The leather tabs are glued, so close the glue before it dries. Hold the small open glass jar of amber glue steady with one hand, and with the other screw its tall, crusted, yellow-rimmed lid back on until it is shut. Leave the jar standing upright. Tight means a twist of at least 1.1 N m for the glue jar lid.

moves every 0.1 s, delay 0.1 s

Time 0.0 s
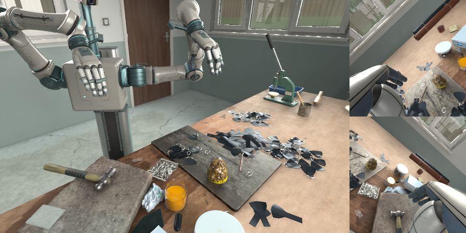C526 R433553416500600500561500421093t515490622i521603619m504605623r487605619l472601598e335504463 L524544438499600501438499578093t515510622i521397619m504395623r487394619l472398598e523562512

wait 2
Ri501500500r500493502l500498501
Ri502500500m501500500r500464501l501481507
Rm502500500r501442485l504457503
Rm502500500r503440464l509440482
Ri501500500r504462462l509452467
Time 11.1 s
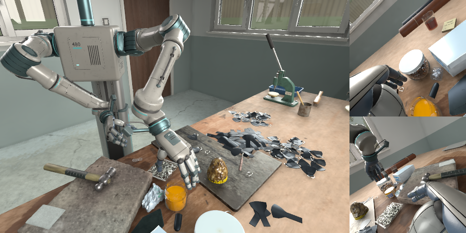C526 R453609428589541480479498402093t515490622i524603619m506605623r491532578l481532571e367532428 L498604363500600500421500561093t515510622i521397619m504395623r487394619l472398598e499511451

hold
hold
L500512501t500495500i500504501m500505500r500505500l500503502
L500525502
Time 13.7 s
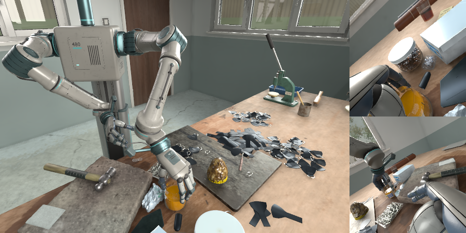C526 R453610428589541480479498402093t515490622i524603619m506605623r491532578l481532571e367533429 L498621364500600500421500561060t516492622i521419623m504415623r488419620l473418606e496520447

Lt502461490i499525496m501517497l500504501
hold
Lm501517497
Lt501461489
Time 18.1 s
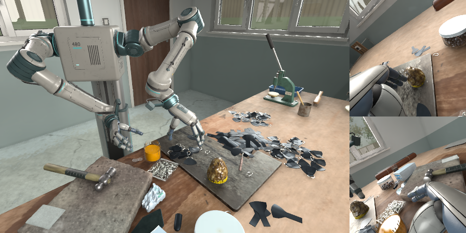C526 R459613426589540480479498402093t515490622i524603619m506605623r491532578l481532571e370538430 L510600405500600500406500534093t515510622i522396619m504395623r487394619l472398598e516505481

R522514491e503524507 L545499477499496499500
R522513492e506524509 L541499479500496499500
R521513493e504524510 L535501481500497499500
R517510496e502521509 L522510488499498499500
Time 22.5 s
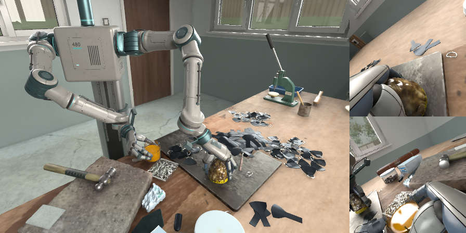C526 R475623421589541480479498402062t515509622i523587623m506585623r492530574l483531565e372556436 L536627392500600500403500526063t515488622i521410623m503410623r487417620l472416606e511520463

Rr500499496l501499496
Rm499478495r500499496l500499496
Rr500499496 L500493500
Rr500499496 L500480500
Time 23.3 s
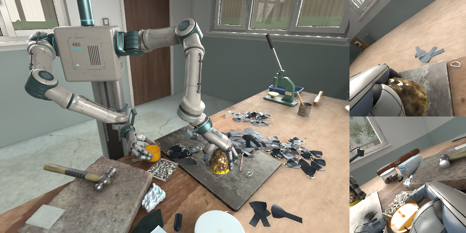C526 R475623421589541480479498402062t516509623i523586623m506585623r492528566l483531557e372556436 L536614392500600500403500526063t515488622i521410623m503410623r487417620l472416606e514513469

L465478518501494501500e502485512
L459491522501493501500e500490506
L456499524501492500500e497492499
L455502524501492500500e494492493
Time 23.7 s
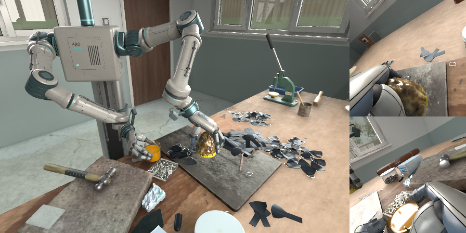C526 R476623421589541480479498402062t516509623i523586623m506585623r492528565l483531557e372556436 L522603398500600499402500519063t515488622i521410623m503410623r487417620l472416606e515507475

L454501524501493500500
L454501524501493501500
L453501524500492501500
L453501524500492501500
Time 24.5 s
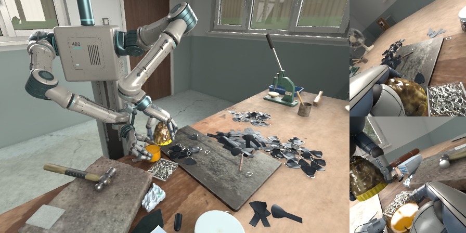C526 R476623421589541480479498402062t516509623i523586623m506585623r492528565l483531557e373556437 L483603418501600499400501497063t515488622i521410623m503410623r487417620l472416606e506501464

L480511510
L490514505500499501500
L498512501500499501500
Rt501540488i500483500 L500506500i498526500m502512499r500503500
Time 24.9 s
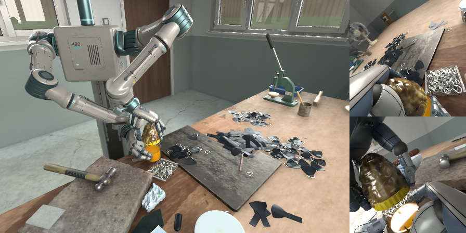C526 R475623421589541480479498402062t516509623i523586623m506585623r492528565l483531557e373556437 L474607422500600500400500492063t515488622i521410623m503410623r487417620l472416606e502503457

hold
hold
hold
L501501502
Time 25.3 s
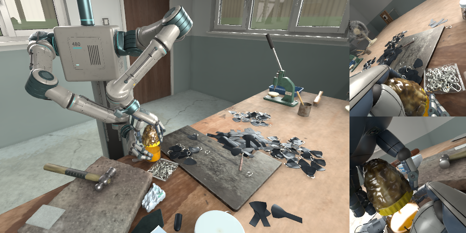C526 R476623421589541480479498402062t515509623i524586623m506585623r492528565l483531557e373556437 L474609422500600500400500491064t515489622i521410623m504410623r487417620l472416606e502504457

L500502504
L500502503
hold
L500501500
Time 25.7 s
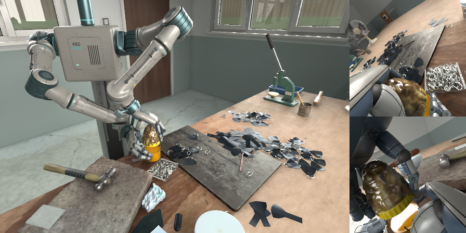C526 R476623421589541480479498402062t515509623i524586623m506585623r492528565l483531557e372556437 L474609423500600500400500491064t515489622i521410623m504410623r487417620l472416606e502505457

L500503500
L500503500
L500503500
L500504500
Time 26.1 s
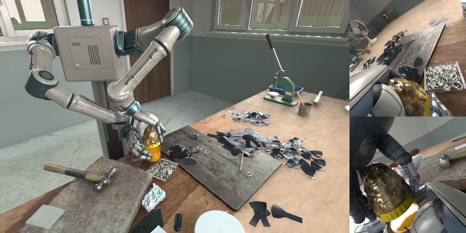C526 R476623421589541480479498402062t515509623i524586623m506585623r492528565l483531557e373556437 L474610423500600500400500491064t515489622i521410623m504410623r487417620l472416606e502505456

L500505500
hold
L500504500
hold
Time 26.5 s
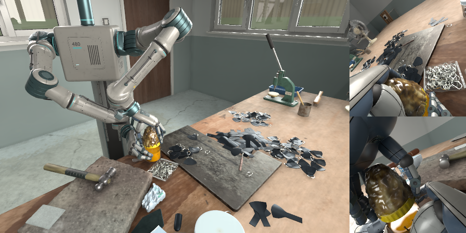C526 R475623421589541480479498402062t515509623i524586623m506585623r492528565l483531557e373556437 L474611423500600500400500491064t515489622i520410623m504410623r487417620l472416606e501506456

R500500500
hold
L501500500
L502497500
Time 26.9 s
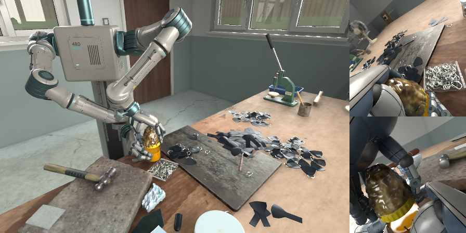C526 R475623421589540480479498402062t515509623i524586623m506585623r492528565l483531557e373556437 L474611423501600500400501491064t515489622i520410623m504410623r487417620l472416606e501506455

hold
hold
L500501500
L500503499
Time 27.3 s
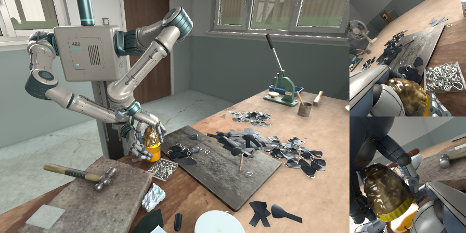C526 R475623421589541480479498402062t515509623i524586623m506585623r492528565l483531557e372556436 L474611423500600500400500491064t515489622i520410623m504410623r487417620l472416606e502505456

L500504499
L500504500
hold
hold
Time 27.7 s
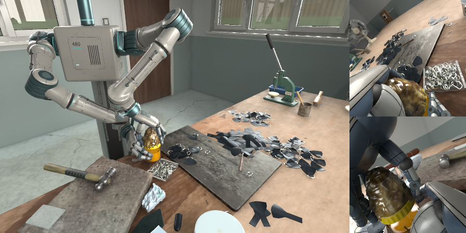C526 R475623421589541480479498402062t515509623i524586623m506585623r492528565l483531557e372556437 L474612423500600500400500491064t515489622i520410623m504410623r487417620l472416606e502506456

hold
L499501500500502500500
L499503500500505500500
L499503500500511500500
L500503500500518500500e504499505
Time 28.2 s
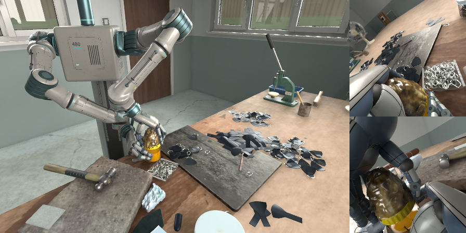C526 R475623421589541480479498402062t515509623i524586623m506585623r492528565l483531557e372556436 L474613423500600500400500496064t515489622i520410622m504410623r487417620l472416606e502506456

L500503501500528500500
L500501501500536500500
L500501501500540499500t501462489r501502500
L500501502500541499500
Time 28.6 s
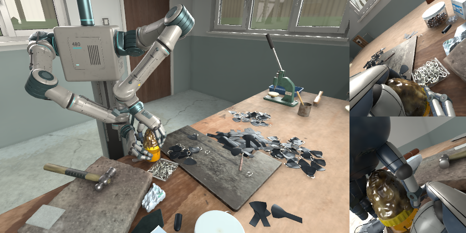C526 R475623421589540480479498402062t515509623i524586623m506585623r492528565l483531557e372556436 L474613423500600500408500540064t515489622i520410623m504411623r487417620l472416606e504503459

L501501502500541500500
L502501502500541500500e517492531
L502501502500540500500
L502501502500539500500
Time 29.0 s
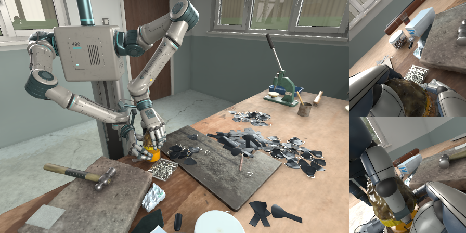C526 R475623421589540480479498402062t515509623i524586623m506585623r492528565l483531557e373556437 L474613424500600500448500585064t515489622i520410623m504411623r488417620l472416606e509498470

L502501502501533499500
L502501502501526499500
L501501501501515500500t496462489i500526500r500498500
hold
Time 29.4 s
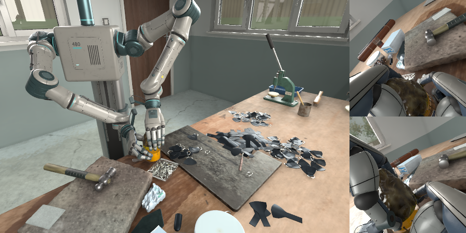C526 R475623421589540479478498402062t516509623i523586623m506584623r492528565l483531557e373556437 L474613424500600500489500599063t521488622i520410622m503411623r488419620l472416606e511494479

Rt499540488i500484500m500479496 L500500501500502500500t492463489
Lt491463489r500504500
hold
L500501500501503500500e502502503
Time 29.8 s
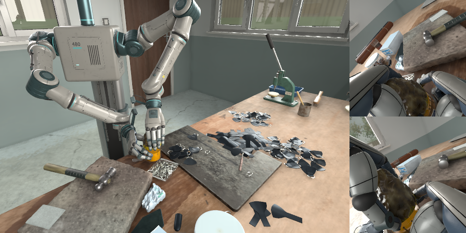C526 R475623421589540479477498403061t516509623i524586623m506584623r492528565l483531557e373556437 L474613424500600500490500600063t520488622i520410622m503411623r488418620l472416606e511494480

L500503500501510500500t490463489m503511499r500498500e504503506
L501504501500517500500
L501504501500521500500t489463489r500499500
L501504501501521500500t488463488r500503500
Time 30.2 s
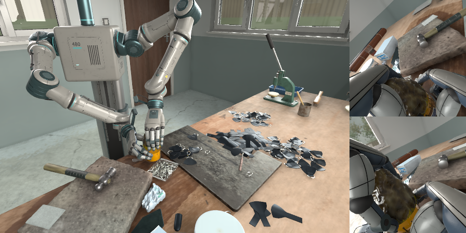C526 R475623421589540478477498403061t516509623i524586623m506584623r492528565l483531557e373556437 L474614424500600499505501600063t520488622i520410622m503411623r488417620l472416606e513495483

L502504501501515500500
Lt486463488i502525500r500502500
Li503526500m503511499r500499500
Lt484464488
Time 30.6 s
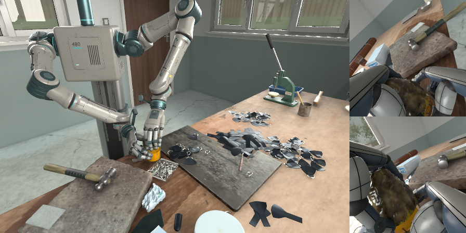C526 R476623421589540478476498403061t516508623i524586623m506583623r492528565l483531557e373557437 L474614424499600500519501598063t521488622i519409622m503411623r487418620l472416606e513495485

Rt497540487i500485500m499481496 L502503500500504499500
L502503499500512499500r501503499
L502503498500519499500
L503503498500515499500
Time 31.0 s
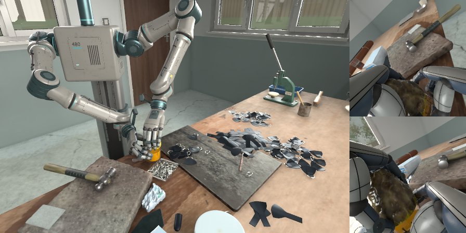C526 R476623421589540477476498403061t516509623i523586623m506583623r492528565l483531557e374557437 L474614424499600500528500596062t519487622i521410623m504410623r487417619l472416606e514495485

Lm502512499r502500500
hold
hold
L502499498500490500500t492481497i500512501m501506500r500501500
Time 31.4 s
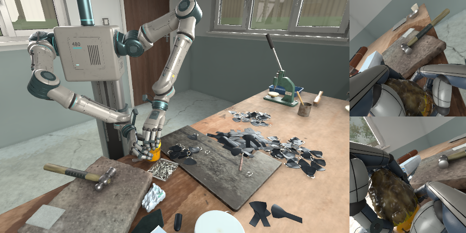C526 R476623421589540477476498403061t516509623i524586623m505583623r492528565l483531557e374557437 L474614424500600500535500594062t520488622i521410623m504411623r488417619l472416606e514495486

L502495499500477500500t501500500i501500500m500499500r499501500
L501493499500472500500t501502500i500498500m500498500r499499500l500498499
L500492498499471500500t502503500i499496499m499497500r500497500l500496499e491494488
L499495497499465500500t500510500i499493498m499492500r500489500l500490497e493501483
